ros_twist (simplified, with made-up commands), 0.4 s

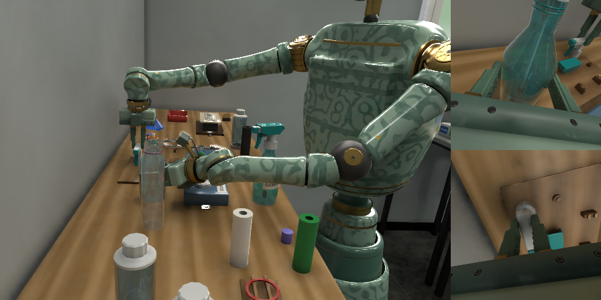R 587 -423 68, -1 -1 -100, -91 43 0, 18. L 625 -157 76, 50 -82 -29, -85 -52 1, 69. Base. Camera 915 664 427, -50 -81 -31, -86 50 7

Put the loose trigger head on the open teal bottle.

right_twist: {linear: {x: 0.000, y: 0.000, z: 0.040}, angular: {x: 0.00, y: 0.00, z: 0.00}}
right_gripper: {position: 0.000}
left_twist: {linear: {x: 0.000, y: 0.000, z: 0.000}, angular: {x: 0.00, y: 0.00, z: 0.00}}
left_gripper: {position: 0.064}
cmd_vel: {linear: {x: 0.000, y: 0.000}, angular: {z: 0.000}}
